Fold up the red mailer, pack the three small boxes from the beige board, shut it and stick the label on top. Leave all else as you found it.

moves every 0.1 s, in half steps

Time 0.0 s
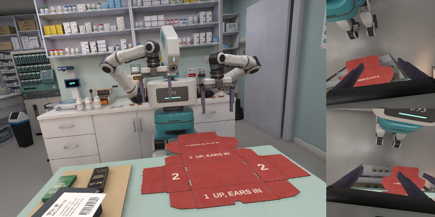C514 R487549480500600500600500498128e421496513 L564568475500600500600500498128e625514517

hold
R500496500 L500496500
R500486500e500486500 L500486500e500486500
R500474500e500472500 L500474500e500472500
R500462500e500462500 L500462500e500462500
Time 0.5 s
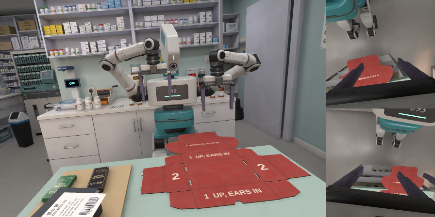C514 R487545480500600500600500498128e421493513 L564565475500600500600500498128e625511517

R500452500e502458501 L500452500e498458499
R500448500e502456501 L500448500e498456499
R499456502e500458500 L500456500e500458500
R500458500e500458500 L500458500e500458500
R501458498e500458500 L500458500e500458500
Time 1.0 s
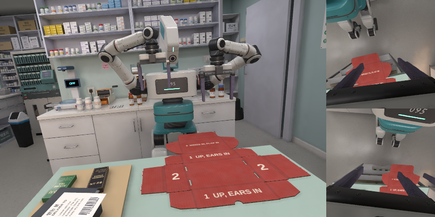C514 R487531480500600500600500498128e422481513 L564551475500600500600500498128e625499517

R500458500e500458500 L500458500e500458500
R500460500e500460500 L500460500e500458500
R500462500e500460500 L500462500e500460500
R500460500e500460500 L500460500e500460500
R500460500e500460500 L500460500e500460500
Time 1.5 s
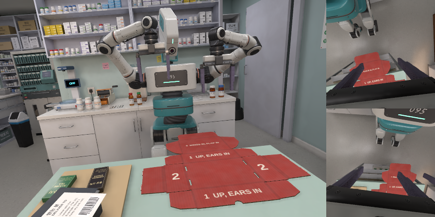C514 R487520480500600500600500498128e422470513 L564540475500600500600500498128e625488517

R500462500e500460500 L500462500e500460500
R500462500e500460500 L500462500e500460500
R500464500e498460499 L500464500e502462501
R500474500e496464498 L500474500e503466499
R500490500 Le503482499
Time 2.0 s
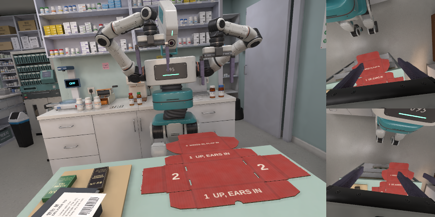C514 R487511480500600500600500498128e421459513 L564531475500600500600500498128e625477517

R500498500
L500500500
hold
hold
hold
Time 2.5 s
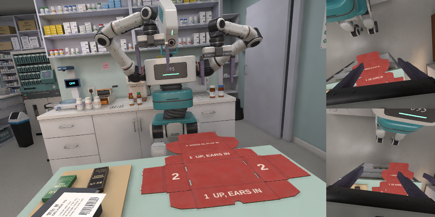C514 R487511480500600500600500498128e421458513 L564531475500600500600500498128e625477517

B500500496
B500500487
B500500476
B500500466
R497500501 L498500499 B500500456
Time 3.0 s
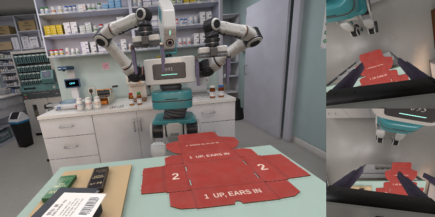C514 R480511482500600500599500489128e418458519 L556531471500600500599500490128e621477510

B500500447
L498498499 B500500439
L498498499 B500500433
B500500428
B500500425
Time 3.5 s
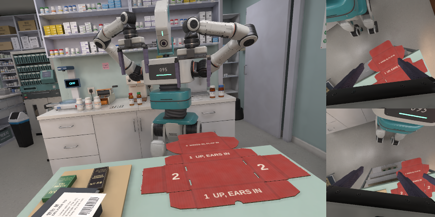C514 R459511492501600500594499465128e408458542 L530531462500600500594500466128e603477485

B500500423
B500500422
B500500422
B500500425
B500500429
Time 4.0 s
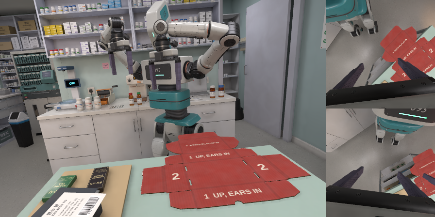C514 R440511509501600500581499442128e404458573 L500531461500600500581500442128e574477461

B500500434
B500500440
B500500448
B500500458
B500500467
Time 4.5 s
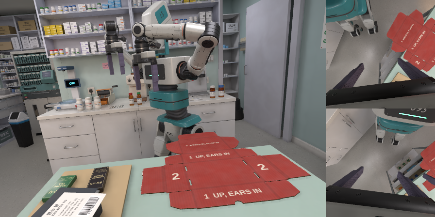C514 R428511526501600500566499425128e407458596 L476531466500600500566500425128e549477450

B500500477
R501500498 L503500499 B500500488
B501500499
B503500508
B506500516
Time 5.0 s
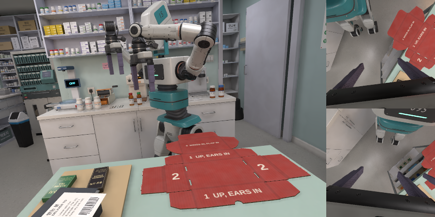C514 R427511527501600500564499423128e408458599 L474531466500600500564500424128e545477448

B509500524
B512500533
R501500498 L501500498 B515501540
B518501547
L503502499 B520501554
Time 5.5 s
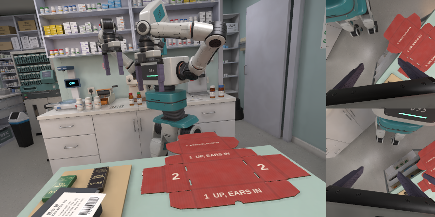C514 R429511509501600500575500434128e400458580 L484531456500600500575500434128e556477449

R501500498 B523501560
R501500498 B525501565
B526502570
B528502575
B529502578
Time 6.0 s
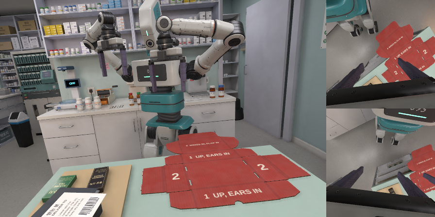C514 R438511479501600500590500456128e392458542 L506531443500600500590500456128e576477455

B530502580
B530503581
B531503582
B531502581
B530502580
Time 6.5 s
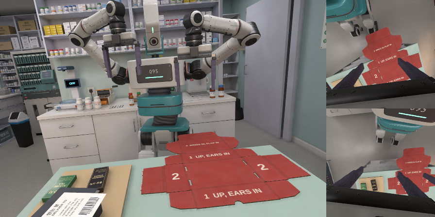C514 R458511449500600501599500486128e395458494 L534531435500600500599500486128e597477468

B529502579
B528502576
B527502572
B526502567
B524501563
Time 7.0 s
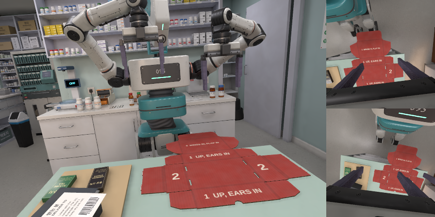C514 R481511430500600501599500511128e411458454 L558531435500600500599500511128e612477485

B521501557
B518501550
B516501543
B514500536
B511500528
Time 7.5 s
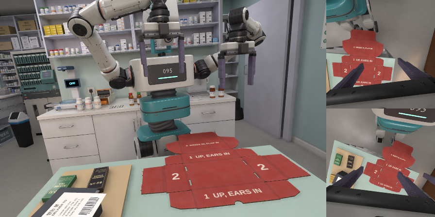C514 R501511420500600501595500530128e427458431 L576531440500600500595500531128e619477499

R497500501 L498498499 B507500520
L498498499 B504500512
hold
hold
R498500499
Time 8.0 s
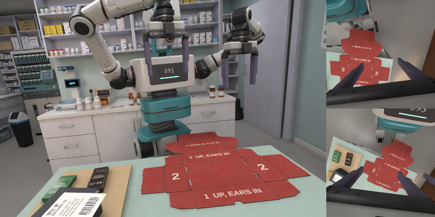C514 R504511419500600501594500533128e431458426 L578531441500600500594500533128e620477502

hold
hold
R508530475500524500492 L486518479508464493460
R517560453500550500500 L469534460513430487460
R519574440502558501500 L463542450517418484460e437466412
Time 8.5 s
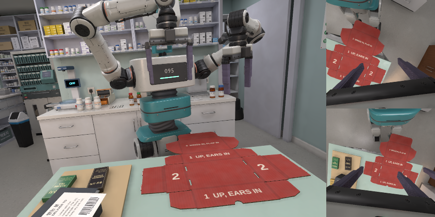C514 R506518414500600500599500515128e432460424 L575535437504600506582493556128e615474493

R521570441499558502500e527510487 L464542451517416484500e431472414
R521568445497558501500e529510488 L465540453515416483500
R521568445497558501500e530516484 L464540455514418485460
R520570443500558500500e532520480 L465542453517418488460
R521570441500556500500e534522481 L465542453520418496460
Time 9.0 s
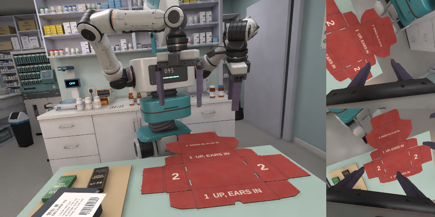C514 R512539396499600502590502456120e441464420 L564547422503595531509469595065e597472470

R522568444500556500500 L465540453521418504460
R521568445498558499500 L465540453520418505460
R522568444498558499500 L465542453521418506460
R520568443500556500500 L463542453521416508460
R520570443500554500500e539556472 L464540451521416508460
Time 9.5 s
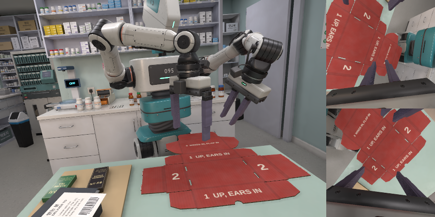C514 R517556382499600503558503418120e452474414 L555557411472587540449451571034e590487456

R521570445499550502500e538562474 L464542451520418510466
R521568445500546500500e535568475 L458548445515418514500e530550502
R522568444498542499500e537570480 L454552439509416518500
R522570444498540499500 L452554436507416521500
R519564449498538499500 L454550439505422521500
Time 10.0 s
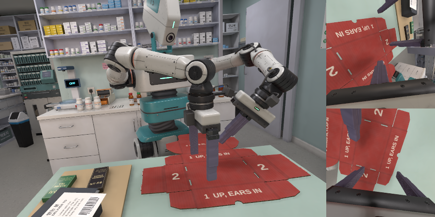C514 R523575367499600504518504402120e464493408 L543571395436575515425435510000e598500456

R512538468498524499500 L472530461503450513500
R505512489
L498498499
hold
hold
hold
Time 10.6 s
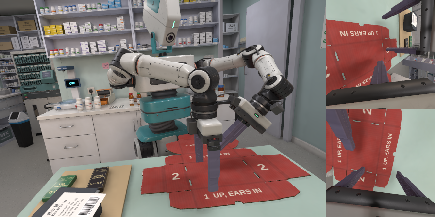C514 R524580363500600503507503400120e467498408 L540575390430572502428431492000e602502459

R503516499 L485542499
R504532500 L471582499
R506538501 L471588499
R504536500500502500500 L483566498
R506536501 L492550498
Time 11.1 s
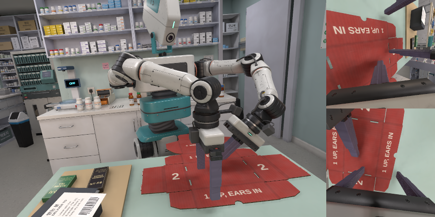C514 R525587363500600504507504400120e469503408 L535590390430572502428430493000e598512455

R506534501 L497538501
R503520499 L500520500
R501508498 L502518501
hold
hold
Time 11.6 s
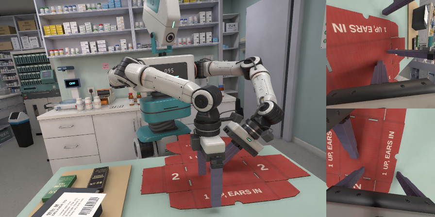C514 R526592363500600503506503400120e470506408 L534594390429571501429430493000e598515455

hold
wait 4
R500510496 L500518500
R500518496 L500520500
R501522498 L500522500
R498522499 L500524500
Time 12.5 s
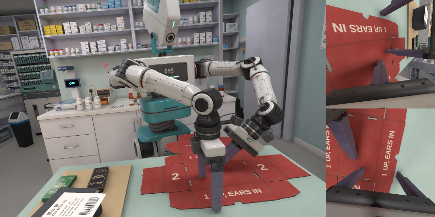C514 R526594363500600503506503400120e471508408 L534594390429571501429430493000e598515455

R498514504e489510495 L501524498
R499506511e484504492 L500524496
R499506515 L501524494
R499504515
R499500515 L502524492
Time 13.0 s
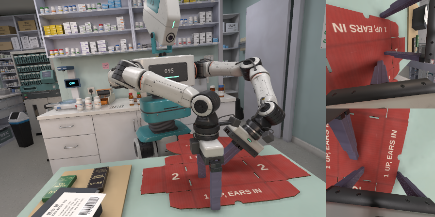C514 R526596365500600502506502400122e468508406 L534594390429570502430429493000e597516455

R500496513
R501494512
R501492512
R500488513
R500486513
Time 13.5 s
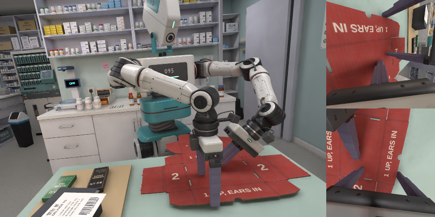C514 R526593365500600501506501400123e467505406 L534594390429570503430429493000e597516454

R499484515
R500482518
R500482518
R501484521
R500484522
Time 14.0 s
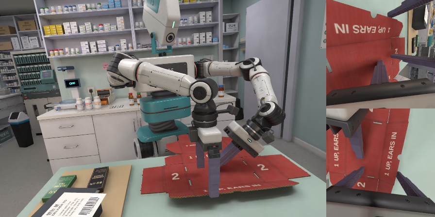C514 R526588367500600501506501400122e465501406 L534594390429570503430429493000e597516454

R499486524
R499488524
R499492520
R501502498 L501524494
R502514474
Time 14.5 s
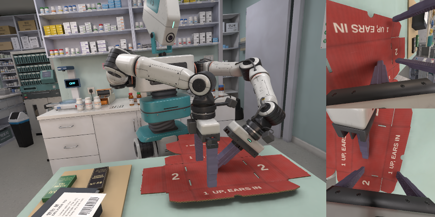C514 R525584370500600502506502400120e463499406 L534594390429571502430429493000e597516454

R496524460 L501524498
R488536467
R474540476 L500524500500500496500
R468536484
R479524489 L499524502
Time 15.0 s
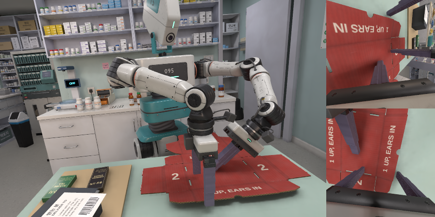C514 R521592363500600503506503400120e464506405 L534594390429571502429429493000e597516455

R492510494
hold
hold
R501502498
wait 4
R500504496
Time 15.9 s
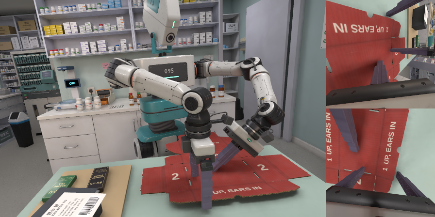C514 R520593363500600503506503400120e463506405 L534594390429571502429430494000e597516455

hold
hold
hold
R499504502
R499506506
R498508513
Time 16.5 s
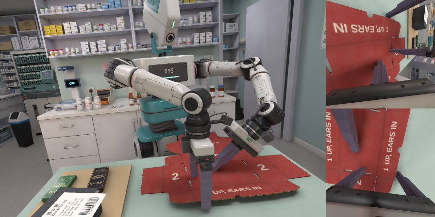C514 R520594364500600503506503400120e462506405 L534594390429571502429430494000e597516455

R499506520
R498488521
R499472524
R499466533
R498466539
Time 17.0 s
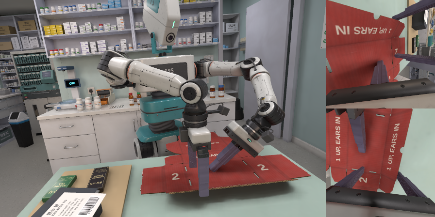C514 R519587369500600501506501400122e458499405 L534594390429571502429429494000e597516455

R497466546e484460505
R497468555
R496480561
R497494564
R497510564
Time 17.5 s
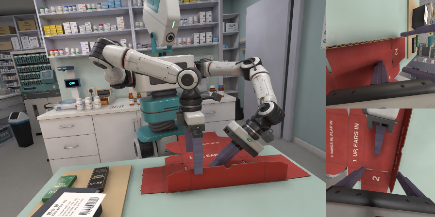C514 R518581384500600502506502400121e452489406 L534594390429571502429430494000e597516455

R496522561
R496536556
R496544547
R498546535
R499546524
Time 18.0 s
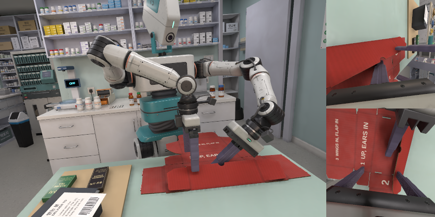C514 R518587394501600499505499400122e451488407 L534594390429571502429430494000e597516455

R498542521
hold
hold
hold
hold
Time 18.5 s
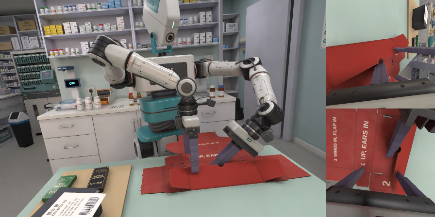C514 R518589395501600497505497400121e452487407 L534594390429571501429430494000e597516455

hold
hold
hold
hold
hold
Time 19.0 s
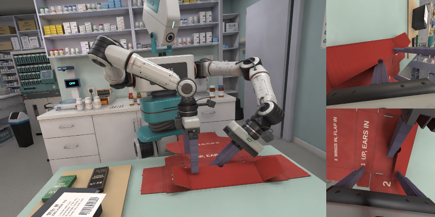C514 R518589395500600498505498400121e452488407 L534594390429571501429430494000e597516455

hold
hold
R499516506
R499498493e501506498
R501478480
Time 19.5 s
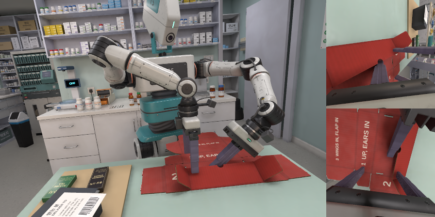C514 R518588395500600501506501400120e452488407 L534594390429571502429430494000e597516455

R502460470
R501450467
R501442467
R505442469503504499460 L504518502
R513464475508526497460e501496503 L515490501e504480502
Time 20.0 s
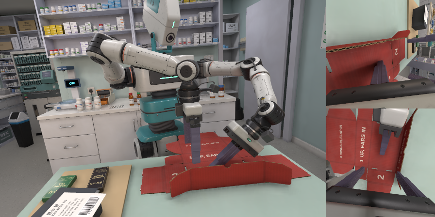C514 R518575387500600503505503400120e450485408 L534594390429571502429430494000e597515455

R521490484513550493460e508508497 L533458501e513462509
R526502488515560492500e504512496 L554432500e524456519
R527502491514560489460e500512496 L567426509496502498500e534456526
R525504490514560489460 L572438531483514494500
R523504489514560489460 L567454554469528487500
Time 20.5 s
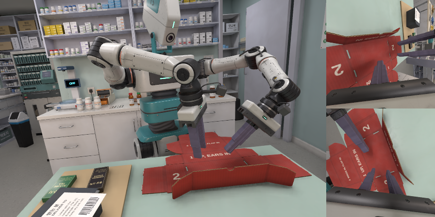C514 R525574383515598515450520416031e451488407 L551578394433574500426433504000e606504462

R522504491514560489460 L562466572458536481500
R521508495516560490478 L560474581454538481500
R519514498520558492500 L556480584452540485500
R521520504523556494500 L554486583451540491500e566512623
R521532513532550494500 L555490581452540498500e560538631
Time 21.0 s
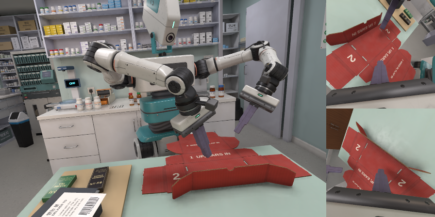C514 R530576383530593519418535454000e448492405 L565572414442580487427455552000e625496492

R518544522541544494500 L557492582451540504500
R515554528547542492500 L554496583452540507500
R512556530544538493500 L556500584452540507500
R506548523531526496500 L556506584458536512500
R504540513517514497500 L556512584464532518500
